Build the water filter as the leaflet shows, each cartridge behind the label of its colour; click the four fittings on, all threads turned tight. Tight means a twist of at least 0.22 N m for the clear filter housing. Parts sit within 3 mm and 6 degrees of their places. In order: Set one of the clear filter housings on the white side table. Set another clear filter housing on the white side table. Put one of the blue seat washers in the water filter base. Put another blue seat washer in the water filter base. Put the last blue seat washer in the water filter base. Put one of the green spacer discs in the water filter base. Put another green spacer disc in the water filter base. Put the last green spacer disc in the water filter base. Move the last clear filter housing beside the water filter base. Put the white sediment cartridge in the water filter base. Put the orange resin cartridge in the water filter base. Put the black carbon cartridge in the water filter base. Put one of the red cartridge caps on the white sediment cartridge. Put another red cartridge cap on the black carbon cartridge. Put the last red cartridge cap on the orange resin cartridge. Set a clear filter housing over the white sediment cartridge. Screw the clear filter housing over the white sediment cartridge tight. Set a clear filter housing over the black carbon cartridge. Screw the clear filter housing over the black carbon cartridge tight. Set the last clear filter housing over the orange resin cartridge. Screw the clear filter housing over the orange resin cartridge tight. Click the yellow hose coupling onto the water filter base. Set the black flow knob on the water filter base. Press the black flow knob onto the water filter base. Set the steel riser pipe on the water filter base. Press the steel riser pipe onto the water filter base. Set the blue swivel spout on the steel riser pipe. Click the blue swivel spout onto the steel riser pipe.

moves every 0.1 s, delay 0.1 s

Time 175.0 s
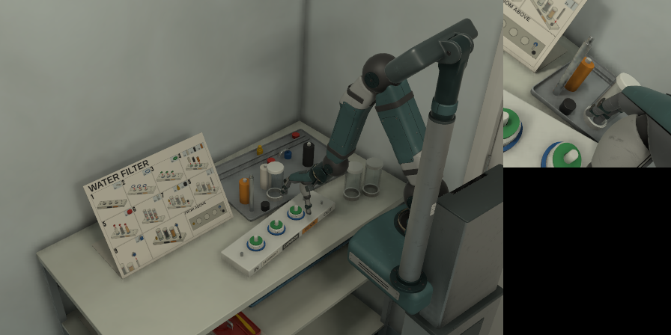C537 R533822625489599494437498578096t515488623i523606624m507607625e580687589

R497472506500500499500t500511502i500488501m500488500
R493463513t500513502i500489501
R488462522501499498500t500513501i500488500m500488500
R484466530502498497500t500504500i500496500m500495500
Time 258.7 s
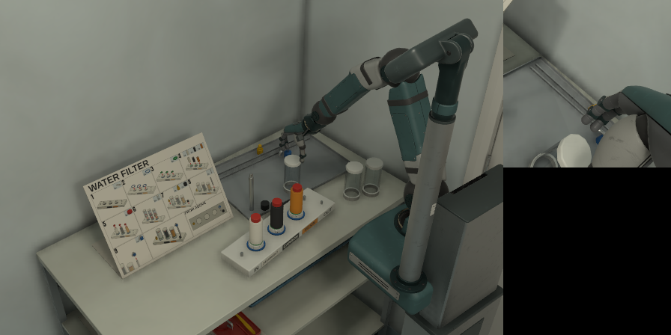C537 R531799661499600500440500580071t515503624i524590625m507590625e590683589

R501512513
hold
hold
hold
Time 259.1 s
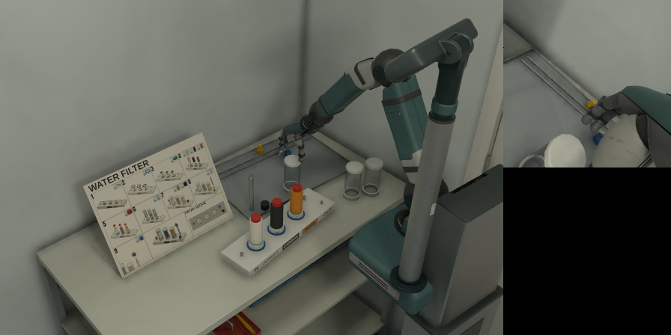C537 R531803666500600500441500581071t516503624i524590625m507590625e587687595

hold
R501508500
R501517500
R501521500
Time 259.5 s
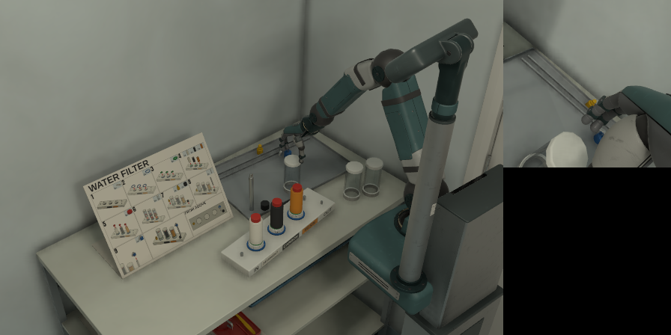C537 R531805666500600500441500581071t516503624i524590625m507590625e587687595

R500519500
R500511500
hold
hold
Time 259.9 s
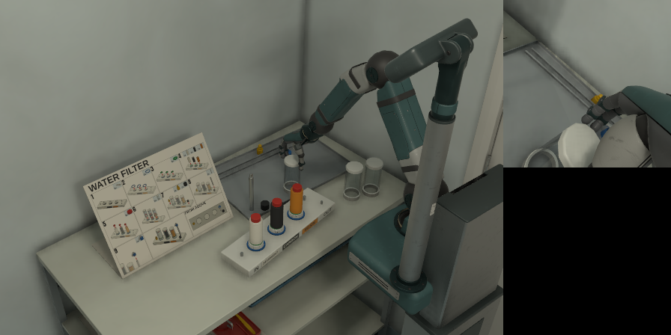C537 R531812666500600500441500581071t516503624i524590625m507590625e584691599

Rt500505500i500494500m500495500
hold
Rt500505500i500494500m500495500
Rt500505500i500494500m500495500
Rt499505500i500495500m500495500
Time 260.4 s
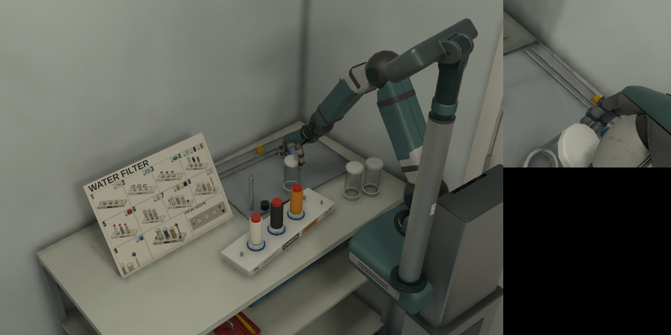C537 R531811666500600500441500581062t516508624i524584625m507586625e584691599

Ri500495500m500495500
Rt500504500i500495500m500495500
Rt500499500i499500500m500495500
Rt500501500i499500500m500500501
